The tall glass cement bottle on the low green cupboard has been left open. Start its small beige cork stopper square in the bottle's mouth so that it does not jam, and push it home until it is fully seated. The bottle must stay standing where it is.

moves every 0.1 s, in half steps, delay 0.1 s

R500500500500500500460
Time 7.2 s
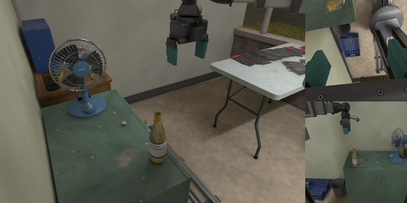C533 R525557399500600500587500549094e549508391

R491500507502498502460
R480500520503494506460
R464500536505488511500
R448498553506482517462
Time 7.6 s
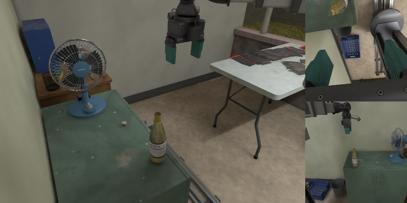C533 R522557402497600502585502552081e548508392

R439496562510478519500
R435494563512478519500
R434494565514478520500
R434492567516478518500
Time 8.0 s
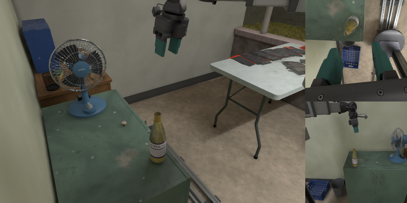C533 R509556415483598507575509565047e541508401

R434490565518476518500
R434486565520476518500
R434486565520478516500
R434484567520478516500
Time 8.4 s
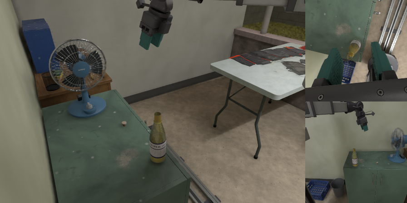C533 R494554430468594515561508579047e533509410

R439484562521478514500
R448484551519482512500
R464488536513488508500
R479492522508494505500
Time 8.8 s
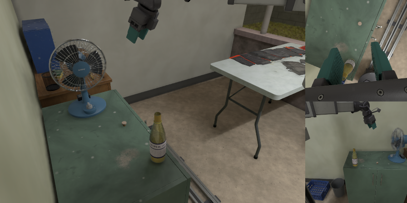C533 R482551442457588522549502587047e526509419

R491496511506496503500
hold
hold
hold
R500502500
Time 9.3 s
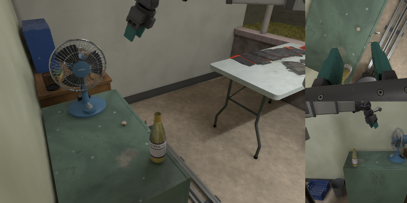C533 R480550444455586524546500589047e524508421

R498508500
R498514500e500516500
R500522500e500522500
R502530500e502530500
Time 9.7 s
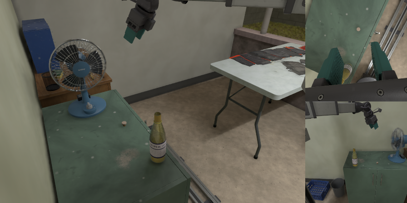C533 R480553444455586524547500589047e524510421

R500536500e502536500
R500544500e498540502
R500550500e498544502
R500556500e496544504
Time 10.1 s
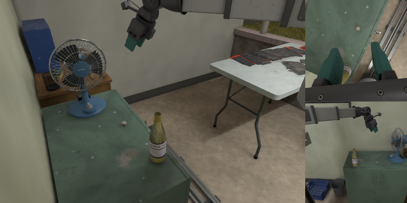C533 R480561444456586524547500589047e524518421

R500556500e496544504
R500556500e498544502
R500552500e500544500
R500554500e500544500
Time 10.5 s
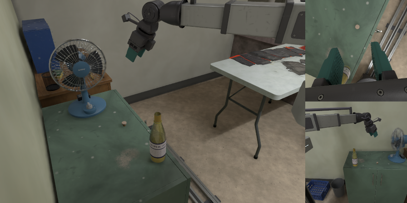C533 R480571444457587523547500589047e523528421

R500554500e500544500
R500552500e500544500
R500552500e500544500
R500552500e500544500
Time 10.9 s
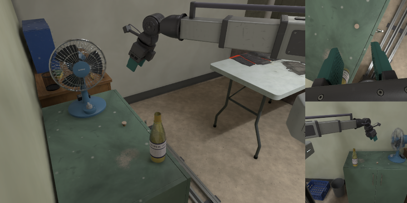C533 R480581444456587523547500589047e523538421

R500554500e500544500
R500554500e500544500
R500554500e500544500
R500554500e500544500
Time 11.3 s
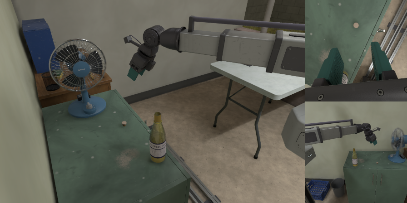C533 R480591444457587523547500589047e523548421

R500554500e500544500
R500554500e500544500
R500554500e500544500
R500554500e500544500
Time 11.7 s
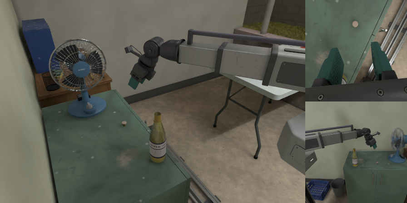C533 R480601444457587523547500589047e523558421

R500554500e500544500
R500554500e500544500
R500552500e500544500
R500552500e500544500
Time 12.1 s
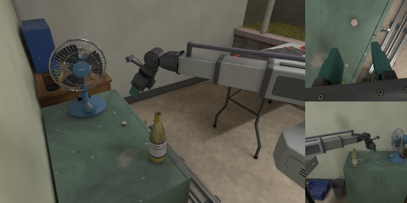C533 R480611444457587523547500589047e523568421

R500554500e500544500
R500552500e500544500
R500554500e500544500
R500552498e500544500
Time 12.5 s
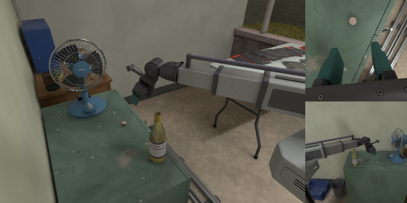C533 R480621444456587523547500589047e523578421

R500552500e500544500
R500552500e500544502
R500550500e502544500
R500542500e504544498
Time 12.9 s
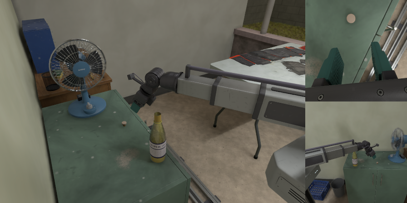C533 R480631444456587523547500589047e524588421

R500534500e504536498
R500522500e502524500
R500512500e500512500
R500506500e500506500
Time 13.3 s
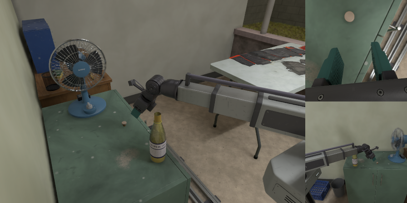C533 R480638444455586524547500589047e524595421

hold
hold
R494504503496500496500
R483510506493500489500
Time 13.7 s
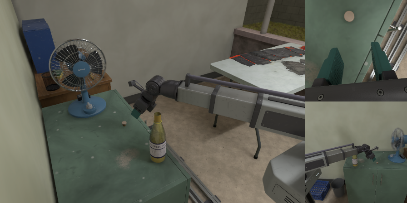C533 R480638444456586524547500589047e524596421

R473518509490500481500
R466520512487500474500
R462520514485500472500
R460518514485498470500
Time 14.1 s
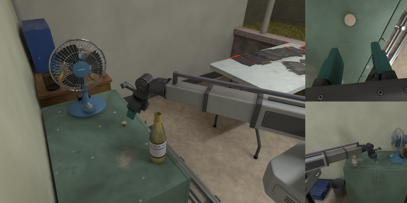C533 R474642446469594516547500589047e513596426

R460514514485498470500
R462510514485500472500
R466506512487500474500
R473504509488500479500
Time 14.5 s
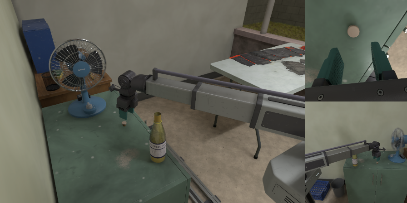C533 R465645449490599505546500589047e494596434

R481500506492500485500
R490500503
R496500502498500498500
hold
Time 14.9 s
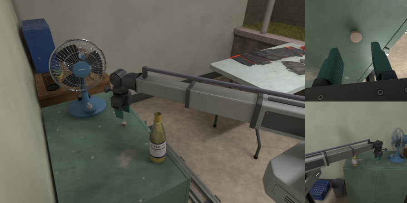C533 R462645450500600500546500589047e485596439

hold
hold
R500506500
R500518500e500518498
R500534500e500532498
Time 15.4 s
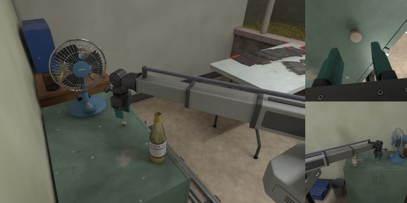C533 R462645450500600500546500589047e484596439

R500548500e500542498
R500552500e500544500
R500550500e500544500
R500540500e500540500
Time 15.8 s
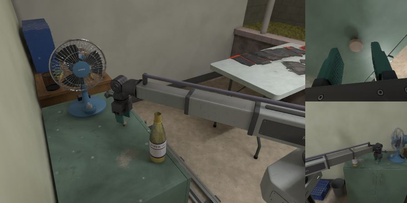C533 R462654450500600500546500589047e484605439

R500522500e500522500
R500504500
hold
hold
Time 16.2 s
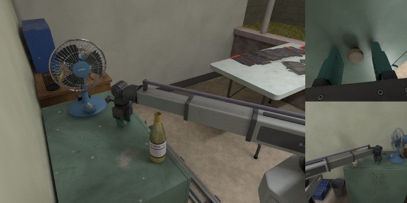C533 R462659450500600500546500589047e484610439

hold
R500500500500500500474
hold
hold
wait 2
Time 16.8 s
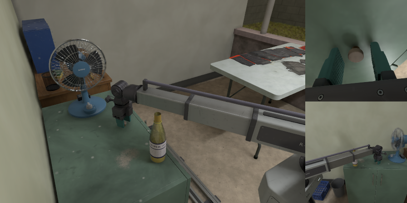C533 R462659450500600500546500589041e484610439

hold
R500500500500500500496
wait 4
R500492500e500492500
R500482500e500482500
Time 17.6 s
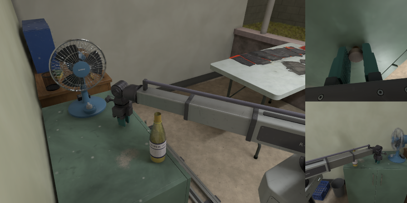C533 R462659450500600500546500589023e484610439

R500472500e500472500
R500464500e500464500
R500456500e500460500
R500448500e500456500
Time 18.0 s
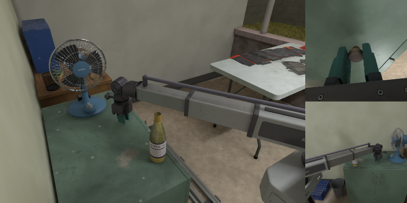C533 R462653450500600500546500589023e484605439

R500442500e500456500
R500442500e500456498
R500444500e500456498
R500442500e500456500
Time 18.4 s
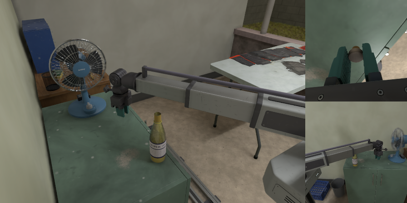C533 R462643450500600500546500589023e484594439

R500444500e500456500
R500444500e500456500
R500444500e500456500
R500444500e500456500
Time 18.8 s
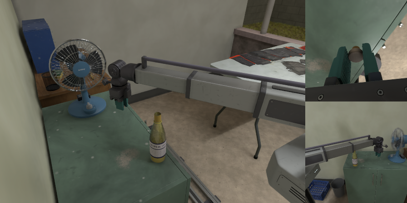C533 R462633450500600500546500589023e484585439

R500442500e500456500
R500442500e500456500
R500444500e500456500
R500444500e500456500
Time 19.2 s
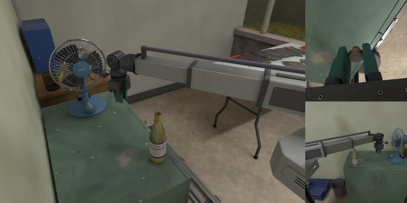C533 R462623450500600500546500589023e484575439

R500444500e500456500
R500442500e500456500
R500442500e500456500
R500444500e500456500
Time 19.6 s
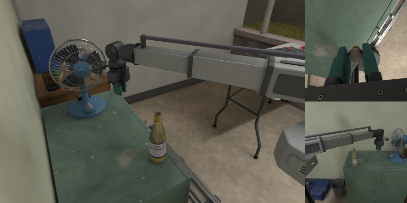C533 R462613450500600500546500589023e484564439

R500446500e500456500
R500452500e500456500
R500462500e500462500
R500476500e500476500
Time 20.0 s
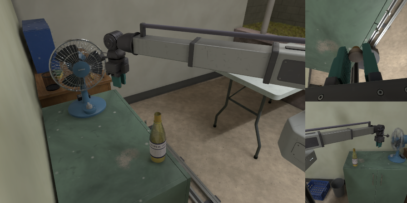C533 R462603450500600500546500589023e484554439

hold
hold
hold
hold
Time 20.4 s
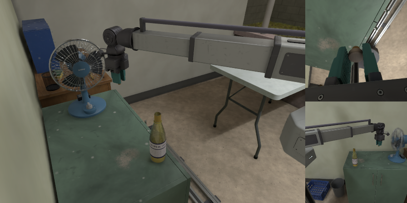C533 R462600450500600500546500589023e484551439

R512500485500498500500
R526500467500496500500
R540498446500496500500
R552498431500494500500
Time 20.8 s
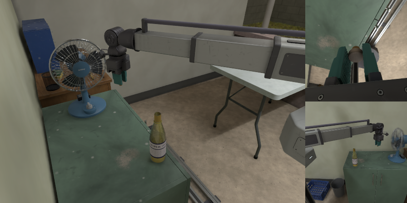C533 R465600447500600500545500590023e487552436

R559500424500492500500
R561500422500492500500
R559500422500492498500
R559500422500492498500
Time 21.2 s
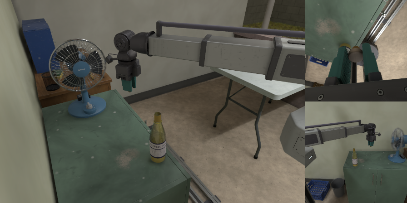C533 R477600431499600500540500592023e500551421

R561500420500492500500
R561500420498492500500
R559500422498490500500
R559500424500490500500
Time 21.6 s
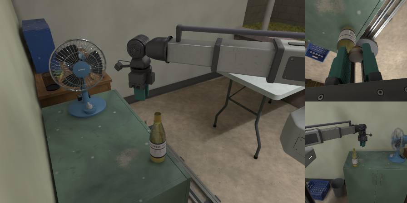C533 R490600414500600500534500594023e514551405

R552500433500490500500
R542500446498492500500
R528500465498496498500
R514500479500498498500
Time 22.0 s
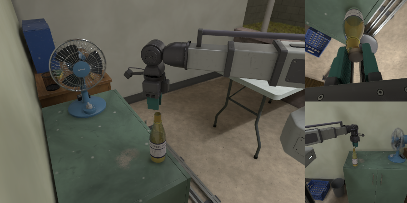C533 R501600399499600500527500596023e526551392

R505500490500498500500
hold
hold
hold
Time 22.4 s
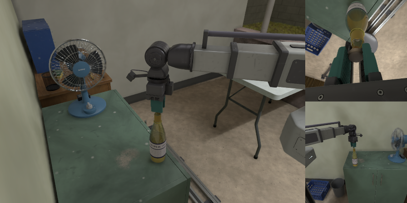C533 R503600396500600500526500597023e528551390

R498500504500500500490
R497500508500500500490
R497500506500500500490
hold
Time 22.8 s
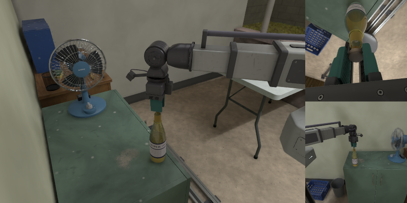C533 R503600397500600500526500597023e527551390

hold
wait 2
R500502500
R500510500e500510500
R500520500e500520500
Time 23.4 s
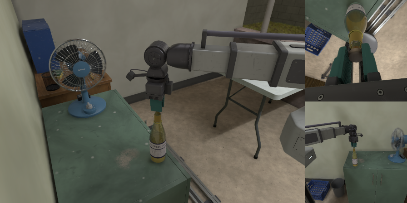C533 R503600397500600500526500597021e527551390

R500526500e500526500
R500520500e500520500
hold
hold
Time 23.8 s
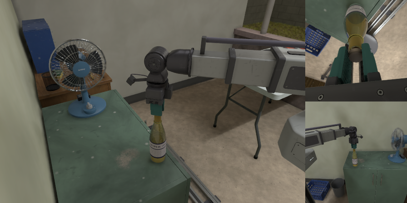C533 R503605397500600500526500597021e527556390

hold
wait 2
R500502500
R500506500
hold
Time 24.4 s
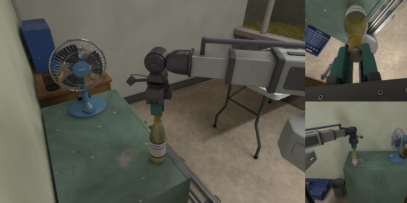C533 R503605397500600500526500597021e527556390

hold
hold
hold
R500498500
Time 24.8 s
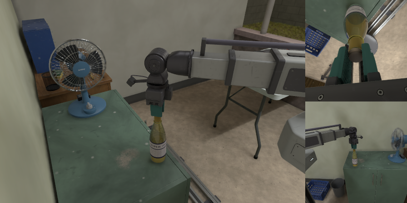C533 R503605397500600500526500597021e527557390

hold
R500498500
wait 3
R500500500
R500502500
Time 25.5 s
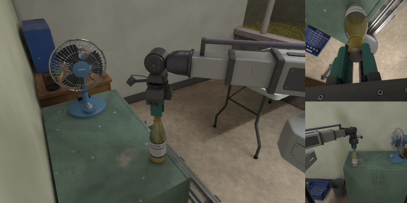C533 R503605397500600500526500597021e527556390

hold
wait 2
R500500500500500500531
hold
hold
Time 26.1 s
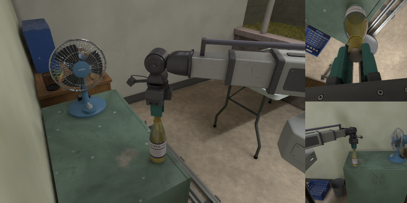C533 R503605397500600500526500597021e527557390

hold
hold
hold
hold
